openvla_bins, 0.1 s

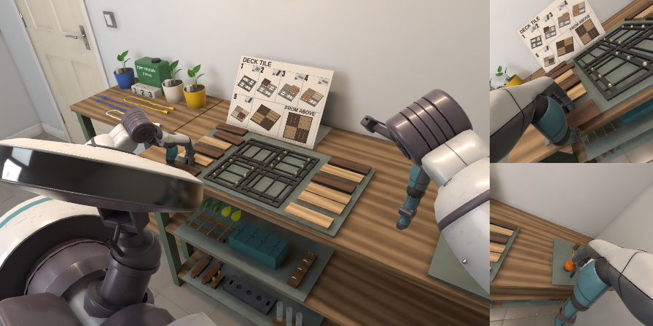R 354 83 674, 6 82 58, 86 -34 39, 119, tips 21 -14 152, 30 130 154, 6 130 155. L -225 10 1262, 7 80 59, -57 52 -64, 41, tips 22 -28 153, 30 -89 155, 6 -90 154. Base. Camera 753, -6 -82 -57

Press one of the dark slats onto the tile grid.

128 128 128 128 128 128 255 128 128 128 128 128 128 128 128 128 128 124 125 128 128 128 54 128 126 128 128 129 128 128 130 128 128 128 128
